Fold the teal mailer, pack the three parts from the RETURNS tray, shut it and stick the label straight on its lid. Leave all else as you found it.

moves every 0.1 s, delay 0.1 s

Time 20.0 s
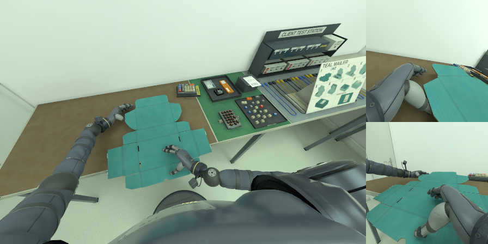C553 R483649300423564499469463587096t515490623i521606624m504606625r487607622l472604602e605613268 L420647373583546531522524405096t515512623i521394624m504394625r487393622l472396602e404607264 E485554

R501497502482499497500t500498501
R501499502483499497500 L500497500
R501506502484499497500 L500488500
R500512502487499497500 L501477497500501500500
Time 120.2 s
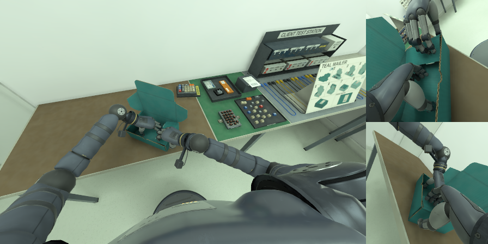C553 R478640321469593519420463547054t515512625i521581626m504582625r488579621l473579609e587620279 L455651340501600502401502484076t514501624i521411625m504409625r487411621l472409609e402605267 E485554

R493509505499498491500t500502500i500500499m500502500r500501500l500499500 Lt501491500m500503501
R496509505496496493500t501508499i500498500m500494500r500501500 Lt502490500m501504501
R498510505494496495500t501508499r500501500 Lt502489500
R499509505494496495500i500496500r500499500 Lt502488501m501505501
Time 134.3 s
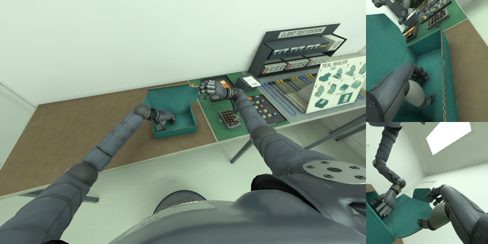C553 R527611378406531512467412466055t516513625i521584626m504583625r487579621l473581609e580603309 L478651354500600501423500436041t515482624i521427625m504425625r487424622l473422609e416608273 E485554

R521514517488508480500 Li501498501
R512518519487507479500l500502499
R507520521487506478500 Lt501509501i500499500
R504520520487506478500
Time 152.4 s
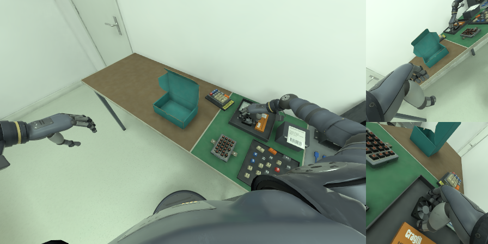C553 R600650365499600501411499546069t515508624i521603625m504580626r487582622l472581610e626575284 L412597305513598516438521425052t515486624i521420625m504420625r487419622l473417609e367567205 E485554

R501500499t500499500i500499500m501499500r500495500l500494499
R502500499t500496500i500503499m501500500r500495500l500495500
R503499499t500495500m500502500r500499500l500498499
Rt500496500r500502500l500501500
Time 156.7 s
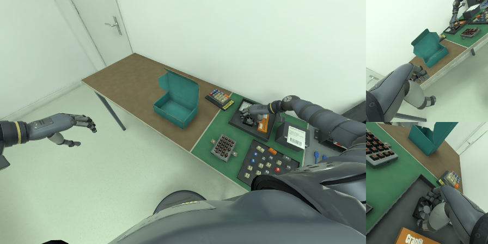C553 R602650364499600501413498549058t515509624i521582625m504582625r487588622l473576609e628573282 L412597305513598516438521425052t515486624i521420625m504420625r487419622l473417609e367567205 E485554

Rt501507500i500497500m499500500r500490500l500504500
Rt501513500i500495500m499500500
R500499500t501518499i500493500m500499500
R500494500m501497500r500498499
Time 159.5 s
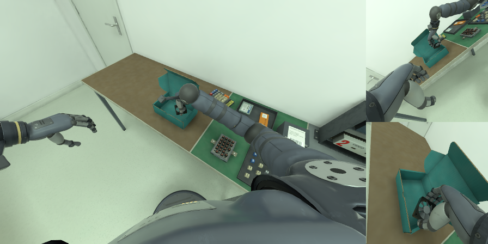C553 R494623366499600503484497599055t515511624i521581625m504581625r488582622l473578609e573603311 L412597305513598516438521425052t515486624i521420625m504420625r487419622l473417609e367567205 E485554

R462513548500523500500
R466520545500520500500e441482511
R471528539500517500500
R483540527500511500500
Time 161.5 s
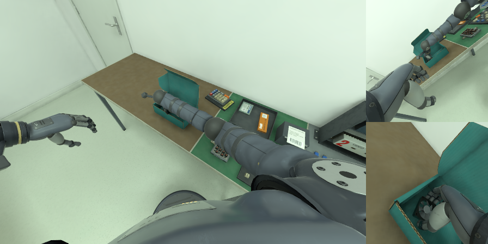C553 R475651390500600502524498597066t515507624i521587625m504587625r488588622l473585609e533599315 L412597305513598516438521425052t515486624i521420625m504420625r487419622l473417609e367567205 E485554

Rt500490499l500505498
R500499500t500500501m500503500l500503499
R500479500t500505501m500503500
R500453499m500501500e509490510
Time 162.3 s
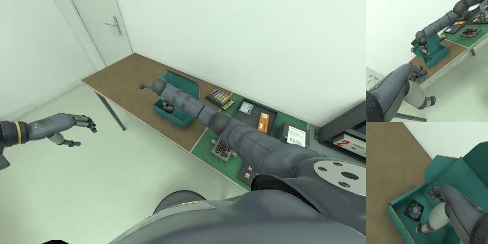C553 R477633387500600502520498598084t515497625i521596625m504597625r488597622l473597606e541597318 L412597305513598516438521425052t515486624i521420625m504420625r487419622l473417609e367567205 E485554

R541488451500476499500e568517485
R541492451499474500500e569511482
R538497455499472500500e568503480
R535503459498469500500
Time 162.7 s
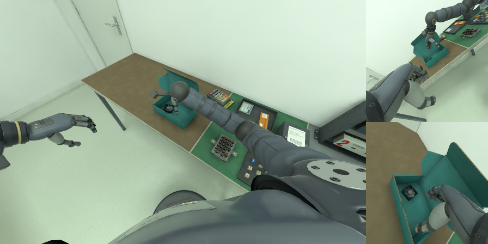C553 R493623367499600504486496599084t515497625i521596625m504597625r488597622l473597606e568603313 L412597305513598516438521425052t515486624i521420625m504420625r487419622l473417609e367567205 E485554

R531507465497467501500
R529510469496467501500
R533512473496467501500
R538512476497468501500
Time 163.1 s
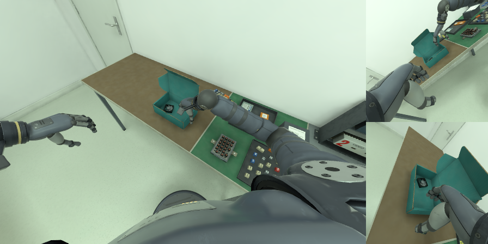C553 R507626351498600500443499582084t515497625i521596625m504597625r488597622l473597606e594600304 L412597305513598516438521425052t515486624i521420625m504420625r487419622l473417609e367567205 E485554

R548510487498473502500
R557507501498479501500
R561505515499488501500
R560503525
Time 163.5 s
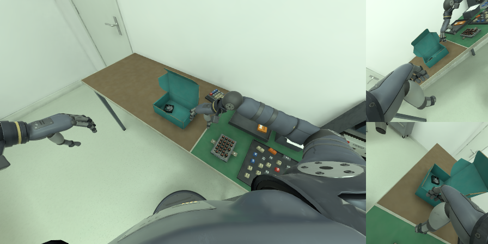C553 R523629345498600496418500557084t515497625i521596625m504597625r488597622l473597606e615586294 L412597305513598516438521425052t515486624i521420625m504420625r487419622l473417609e367567205 E485554

R558502530501500500500
R557501530
R557501530501501499500
R557501530501502499500
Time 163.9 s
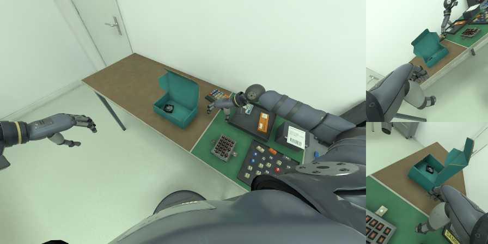C553 R551631357498600497414500551084t515497625i521596625m504597625r488597622l473597606e624575288 L412597305513598516438521425052t515486624i521420625m504420625r487419622l473417609e367567205 E485554

R557501529501502500500
R557501529501501500500
R557502530501501499500
R556502530502501499500
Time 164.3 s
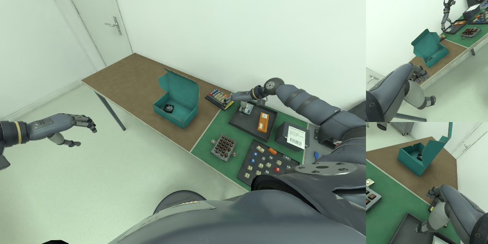C553 R575631370497600498415499553084t515497625i521596625m504597625r488597622l473597606e625573287 L412597305513598516438521425052t515486624i521420625m504420625r487419622l473417609e367567205 E485554

R557501530502502499500
R557502530
R549511526501501499500
R538522520501501499500
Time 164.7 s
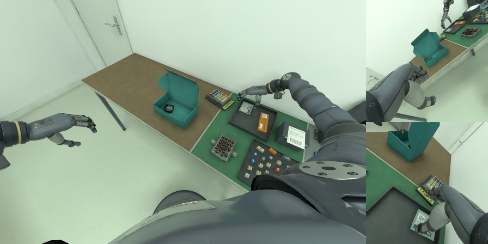C553 R599632383498600500416498555084t515497625i521596625m504597625r488597622l473597606e619578295 L412597305513598516438521425052t515486624i521420625m504420625r487419622l473417609e367567205 E485554

R522520511
R508508504
R502501500
hold
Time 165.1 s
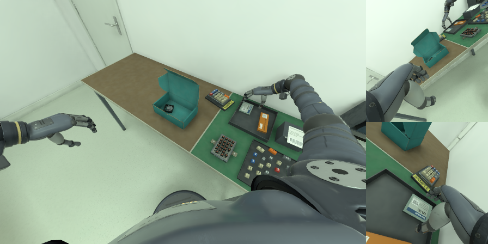C553 R609638388497600501417497555084t515497625i521596625m504597625r488597622l473597606e611579303 L412597304513598516438521425052t515486624i521420625m504420625r487419622l473417609e367567205 E485554

hold
R500508501
R500517501500499500500
R499521501
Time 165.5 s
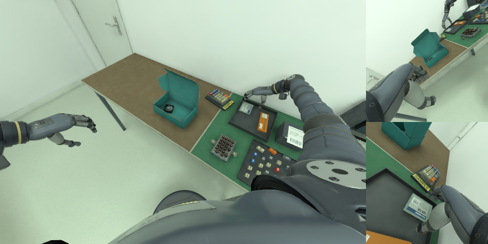C553 R610639389498600501417498555084t515497625i521596625m504597625r488597622l473597606e611580304 L412597305513598516438521425052t515486624i521420625m504420625r487419622l473417609e367567205 E485554

R499519500500499500500
R500515500
R501511500
R502506497
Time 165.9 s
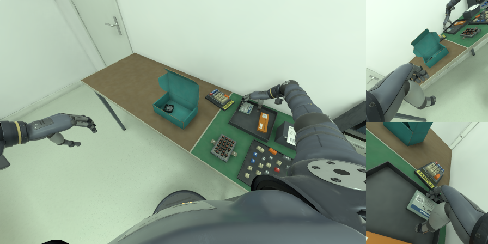C553 R610647389498600501416498554084t515497625i521596625m504597625r488597622l473597606e606582307 L412597305513598516438521425052t515486624i521420625m504420625r487419622l473417609e367567205 E485554

R505503493
R507502489
R508502488m500497501
R506498492
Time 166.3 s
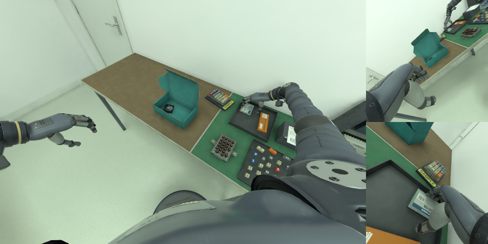C553 R611648387498600502416497554085t515497625i521597625m504599625r488597622l473597606e608583305 L412597305513598516438521425052t515486624i521420625m504420625r487419622l473417609e367567205 E485554

R503493496i499499500m501496501
R495491502m501496500
R489492506m500499500e502495500
R489495505m500501500
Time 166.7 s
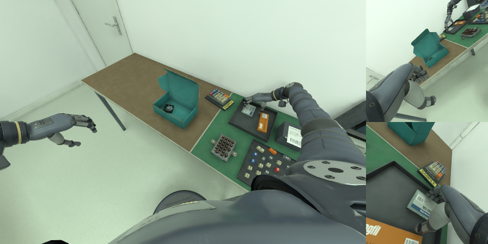C553 R612646385498600501416498554083t515497625i521596625m504595626r488597622l473597606e611583302 L412597305513598516438521425052t515486624i521420625m504420625r487419622l473417609e367567205 E485554

Ri501500500
hold
hold
R500507500500501500500t500504500i500495500m500496500r500496500l500497501
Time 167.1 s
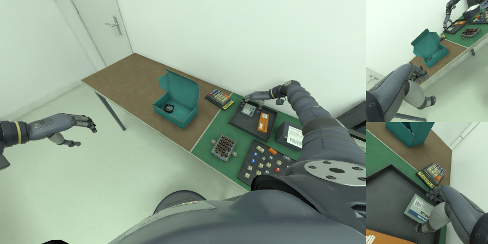C553 R609645386498600501416498554083t515497625i521596625m504596626r488597622l473597606e612582302 L412597305513598516438521425052t515486624i521420625m504420625r487419622l473417609e367567205 E485554

R500514499
R500515499500501500500t500504500i500495500m500496500r500496500
R500510499t500504500i500495500m500495500r500496500l500495502
R500505499t500504500i500494500m500495500r500496500l500489502
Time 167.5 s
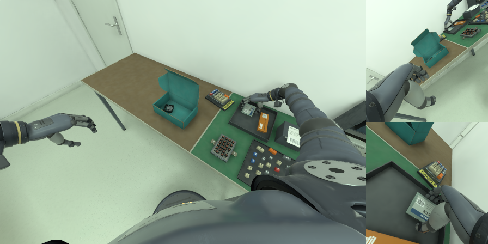C553 R609649386498600501417498555075t515501625i521591625m504592626r488593622l473594607e610583302 L412597305513598516438521425052t515486624i521420625m504420625r487419622l473417609e367567205 E485554

Rt500504500i500499500m500495500r500496500l500490502
Rt500504500m500495500r500495500
Rt500499500m500495500l500496500
Rt500504500i500496500m500499499r500494500l500501500
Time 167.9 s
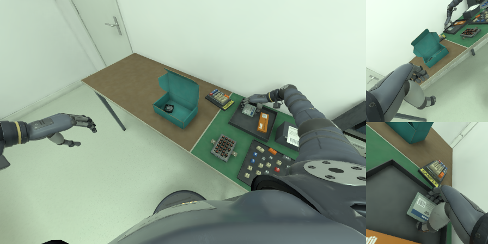C553 R609651386498600501417498555069t515504625i521588625m504587626r488588622l473583610e610584303 L412597305513598516438521425052t515486624i521420625m504420625r487419622l473417609e367567205 E485554

Rt500511500i500492500m500499499l500501500
Rt500517500i500491500m500499499r500499500
Rm500498500r500499500
Rt500517500i500492500m500496500l500499500
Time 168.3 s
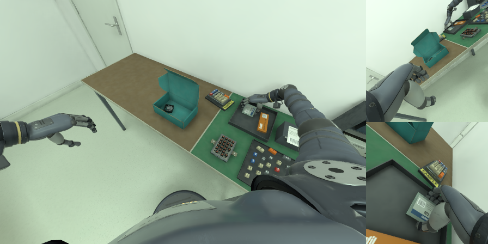C553 R609651386498600501417498555066t516504624i521585625m504586625r487585622l473584610e610584303 L412597305513598516438521425052t515486624i521420625m504420625r487419622l473417609e367567205 E485554

R500499501t500516499
R500494500m500495500
R499484500
R498462499
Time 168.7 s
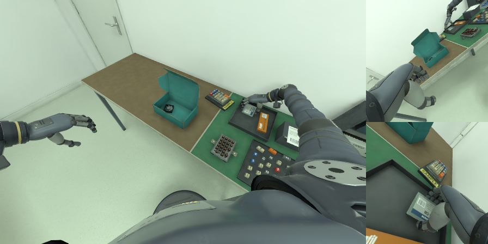C553 R609650386498600501417498555065t516506625i521586625m504586625r487586622l473583610e610584302 L412597304513598516438521425052t515486624i521420625m504420625r487419622l473417609e367567205 E485554

R493447496
R475453486500499500500
R456470477500497500500
R445486472499496500500e521483474
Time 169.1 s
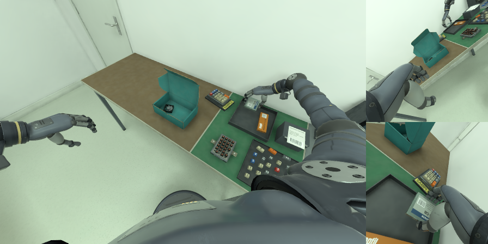C553 R604633384499600501417498555065t516506624i521586625m504586625r487586622l473583610e619577295 L412597305513598516438521425052t515486624i521420625m504420625r487419622l473417609e367567205 E485554

R441494471499497500500
R440498470499497500500
R440498470500497501500
R441498470500496501500t499515500i499491500
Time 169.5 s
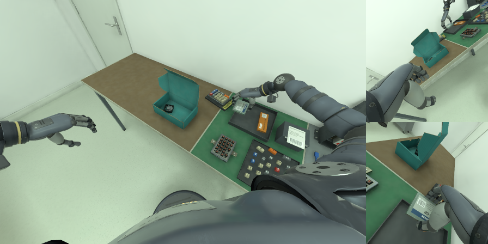C553 R581629371500600500414500551065t516506624i521586625m504586625r487586622l473583610e626571287 L412597305513598516438521425052t515486624i521420625m504420625r487419622l473417609e367567205 E485554

R441498470500496500500
R441498470500497500500
R441497470499497501500
R442497471499497501500
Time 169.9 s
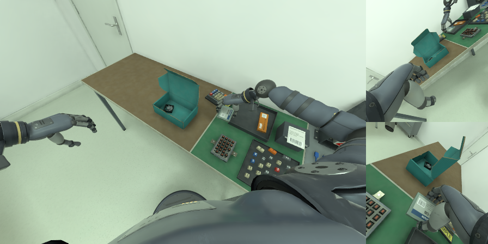C553 R556628358500600500412500547065t515505625i521586626m504586625r487586622l473583610e626573286 L412597305513598516438521425052t515486624i521420625m504420625r487419622l473417609e367567205 E485554

R442497471500497500500
R441497472500498500500
R440496477499502500500
R440494491499511500500
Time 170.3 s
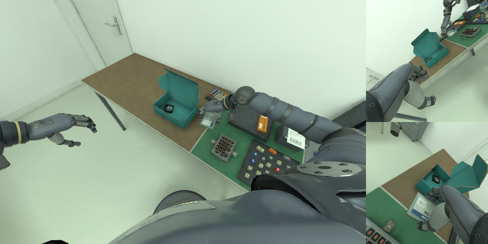C553 R531627346500600500410500543065t515505625i521585626m504586625r487586622l473583610e619582292 L412597305513598516438521425052t515486624i521420625m504420625r487419622l473417609e367567205 E485554

R443491507500520500500
R453489522501528500500
R464491535501531500500
R471498547501527501500
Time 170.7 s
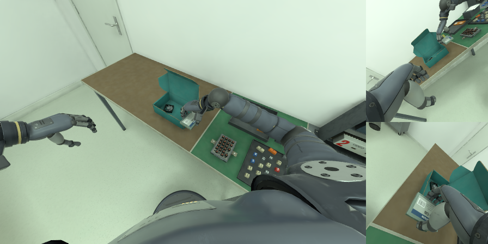C553 R508624347500600499424501565065t515505625i521585626m504586625r487586622l473583610e599596304 L412597305513598516438521425052t515486624i521420625m504420625r487419622l473417609e367567205 E485554

R476508554501521501500
R483523553501513501500
R490536546502507501500
R498548529
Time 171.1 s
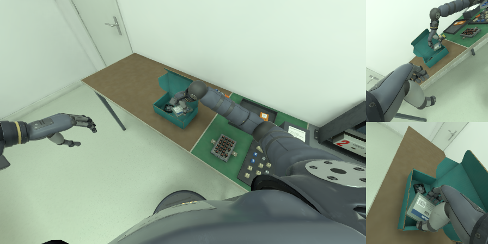C553 R497627368499600500448500585065t515505625i521586626m504586626r487586622l473583610e579601312 L412597305513598516438521425052t515486624i521420625m504420625r487419622l473417609e367567205 E485554

R502553512
R503547502
R503533500
R502517500e501502498
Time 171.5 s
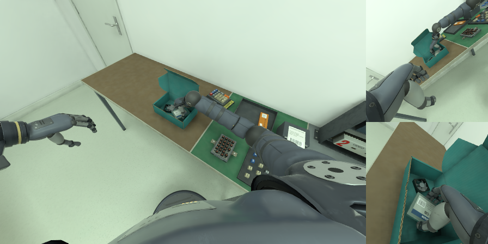C553 R495647375499600501450498586065t515505625i521585626m504586626r487586622l473583610e575606308 L412597305513598516438521425052t515486624i521420625m504420625r487419622l473417609e367567205 E485554

hold
hold
Ri500492500m500496500
R501502500500500499500t500507500i500496500m500498500r500499500
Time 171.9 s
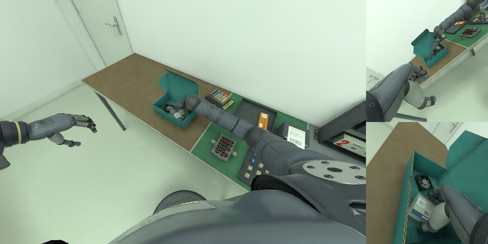C553 R496651376499600501450498586065t515505625i521585626m504586626r487586622l473583610e575606308 L412597305513598516438521425052t515486624i521420625m504420625r487419622l473417609e367567205 E485554

Rt500499500i500501500m500501500r500501500
Rt500498500i500502500m500502500r500502500l500502500
Rt500497500i500503500m500503500r500503500
Rt500497500i500504500m500504500r500504500l501502500
Rt500493500i500508500m500508500r500508500l500508499
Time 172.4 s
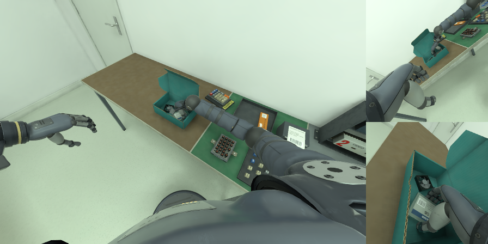C553 R496651376499600502450498586070t515503625i521588626m504588626r487588622l473585610e575606308 L412597305513598516438521425052t515486624i521420625m504420625r487419622l473417609e367567205 E485554

Rt500492500l500509498
Rt500493500
Rm500504500l500505498
Rt500502500m500502500
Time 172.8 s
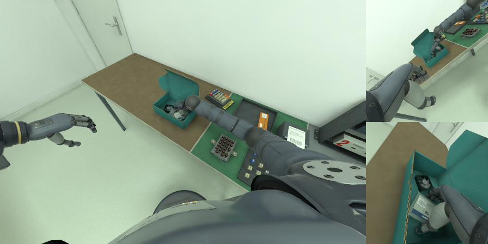C553 R496651376499600502450498586085t515495625i521595626m504594625r487596622l473594608e575606308 L412597305513598516438521425052t515486624i521420625m504420625r487419622l473417609e367567205 E485554

Rt501507501i500497500m500499500
R501501500t501518502i500492501m500495500
Rt501527501i500487501m500492500
Rt501524501m500494500
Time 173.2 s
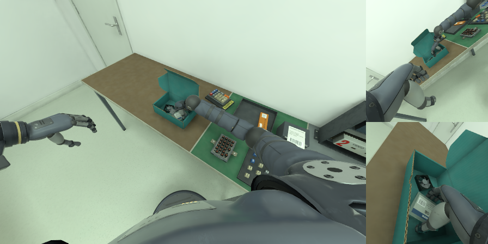C553 R496651375499600501450499586076t515500626i521590626m504592625r487596622l473596606e575606308 L412597305513598516438521425052t515486624i521420625m504420625r487419622l473417609e367567205 E485554

R500487501t500493498i500508499m500505500
R499462501t500489498i500510499m500507500
R500443495t500486497i500509498m500506500
R502442482500499500500t500494499i500503499m500502500
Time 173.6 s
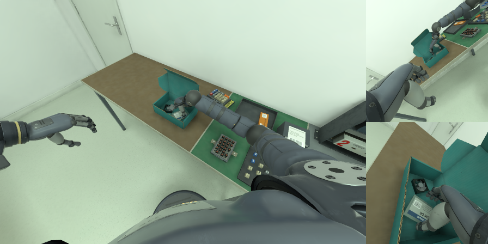C553 R496644375499600501450499586077t515502625i521594626m504594625r487596622l473596606e576604309 L412597304513598516438521425052t515486624i521420625m504420625r487419622l473417609e367567205 E485554

R506454467499497500500t500500499i500499500
R512469454498494499500t500502501
R519484448498487499500
R525496449499478499500i500499500e547489481
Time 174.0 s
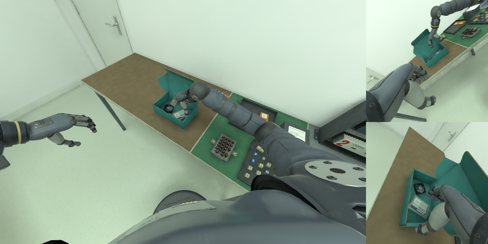C553 R499623360500600501444499583084t515497624i521596625m504596625r487596622l473596606e582600311 L412597305513598516438521425052t515486624i521420625m504420625r487419622l473417609e367567205 E485554

R532504455499471500500t500501500e554482477
R537509463498469500500
R545510474498473500500
R554508486499479501500
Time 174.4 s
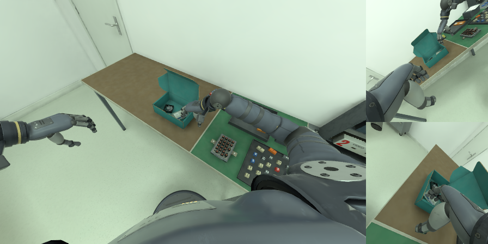C553 R513625343500600500416501555083t515498625i521595625m504596625r487596622l473596606e603594301 L412597305513598516438521425052t515486624i521420625m504420625r487419622l473417609e367567205 E485554

R561505498500487501500
R563503507
R562502512
R561502514
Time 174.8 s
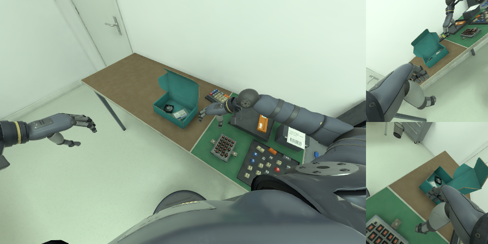C553 R538627343500600500409500541083t515498624i521595625m504596625r487596622l473596606e623577289 L412597305513598516438521425052t515486624i521420625m504420625r487419622l473417609e367567205 E485554

R561501515500501500500
R560501515
R561501514500501500500
R561501514500501500500
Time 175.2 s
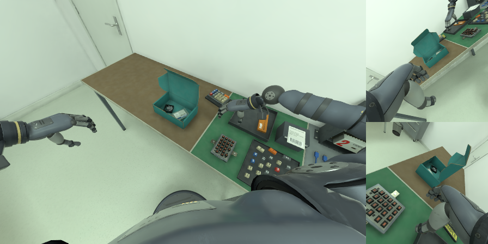C553 R564627349499600500409500542083t515498624i521595625m504596625r487596622l473596606e631559280 L412597305513598516438521425052t515486624i521420625m504420625r487419622l473417609e367567205 E485554

R561500514500501500500
R560501514500501500500
R560501514500501500500
R560501514500501500500
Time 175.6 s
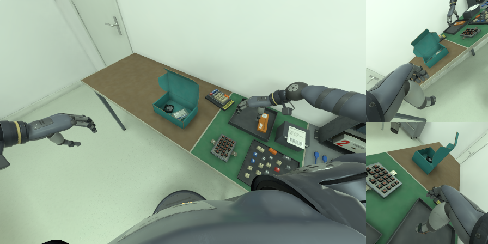C553 R587627355499600500410499544083t515498624i521595625m504596625r487596622l473596606e633549278 L412597305513598516438521425052t515486624i521420625m504420625r487419622l473417609e367567205 E485554

R560501514
R560501514500501500500
R553508513
R543520510500501500500
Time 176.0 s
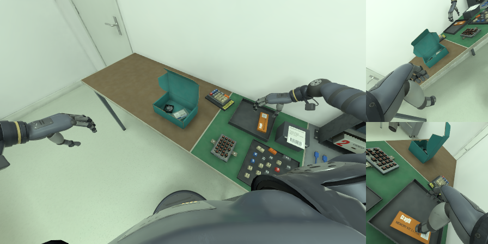C553 R616628362498600501411498545083t515498624i521595625m504596625r487596622l473596606e632555279 L412597305513598516438521425052t515486624i521420625m504420625r487419622l473417609e367567205 E485554

R527521506
R511512503
hold
hold
